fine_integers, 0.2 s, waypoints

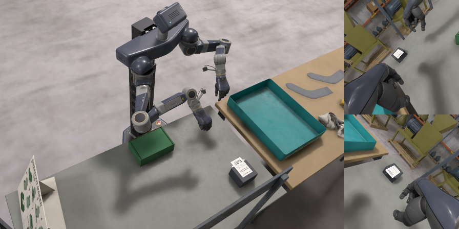R 503 -127 242, 9 0 -100, 100 0 9, 18, tips 15 24 125, 15 70 126, 6 44 74, -10 41 66, -22 39 60. L 424 132 240, 7 -5 -100, -82 57 -8, 18, tips 15 -24 124, 15 -69 125, 7 -44 75, -10 -40 66, -21 -39 60. Base. Camera 900 -1060 1528, -35 53 -77, 76 65 9
50251,-12717,24151,21782,21759,925,1767,1512,2404,12460,1510,6973,12560,633,4368,7415,-969,4050,6620,-2168,3898,5965,42447,13244,24014,-14322,27507,-1158,1766,1497,-2399,12426,1528,-6943,12500,650,-4388,7465,-991,-4009,6611,-2127,-3915,5962,0,0,0

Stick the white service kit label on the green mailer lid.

50148,-12782,24211,21780,21751,1041,1767,1500,2414,12458,1547,6950,12528,622,4382,7374,-1048,4056,6581,-2131,3897,5897,42305,13176,24079,-14310,27484,-1128,1790,1509,-2379,12429,1515,-6972,12503,647,-4386,7472,-1000,-3995,6626,-2058,-3920,5964,1746,2618,350
